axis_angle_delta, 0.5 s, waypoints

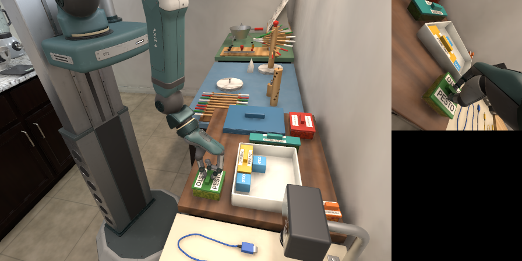R 492 -39 57, 9 -29 -95, 96 29 0, 2, tips 15 34 124, 16 58 126, 7 43 74. Base. Camera 746 -420 538, -49 65 -58, 83 56 -7

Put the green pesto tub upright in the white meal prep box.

position: 0.0 -0.2 0.0; rotation: 0.59 0.09 -0.80 19.2; gripper: 0.1; thumb: 0.1 0.5 -0.1; index: 0.1 -0.4 -0.2; middle: 0.0 0.0 -0.5
base: 0.0 0.0 0.0
